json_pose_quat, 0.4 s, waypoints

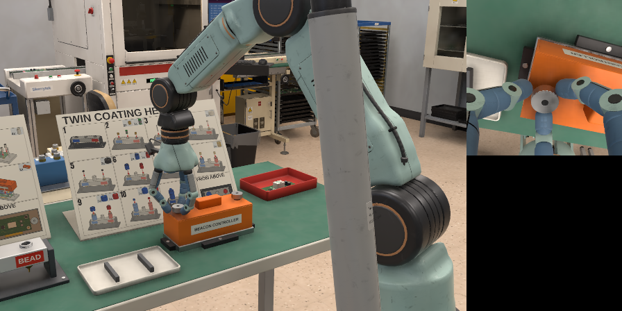R 472 10 950, 0 0 -100, -51 -86 0, 27, tips 0 -22 146, 18 11 146, -19 10 146. Base. Camera -362 715 1394, 66 -70 -29, -73 -69 0
{"arm": {"position": [0.472, 0.010, 0.950], "rotation": [0.002, 0.965, -0.263, 0.001], "gripper": 0.027, "thumb": [0.000, -0.022, 0.146], "index": [0.018, 0.011, 0.146], "middle": [-0.019, 0.010, 0.146]}, "base": [0.000, 0.000, 0.000]}

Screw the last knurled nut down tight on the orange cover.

{"arm": {"rotation": [0.000, 0.977, 0.213, -0.002], "gripper": 0.030, "thumb": [0.000, -0.023, 0.147], "index": [0.020, 0.012, 0.146], "middle": [-0.020, 0.012, 0.147]}}
